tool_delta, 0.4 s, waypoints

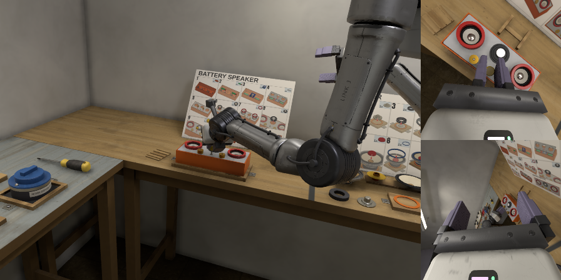R 385 157 1130, -87 21 44, 40 83 38, 94. L 37 413 1014, -16 64 75, 98 0 21, 18. Base. Camera 519, 3 37 93, 100 -7 0

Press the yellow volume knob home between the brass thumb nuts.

R500500500 L498500509500500500492
